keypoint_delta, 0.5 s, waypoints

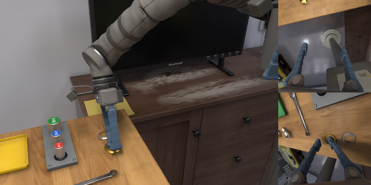R -72 536 622, 15 90 -41, -31 44 84, 28. L 266 254 435, 0 100 0, 0 0 100, 124. Camera 561, 0 51 86, 100 0 0

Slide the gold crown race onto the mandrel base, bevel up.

R520501547499500500499500500 L500500500
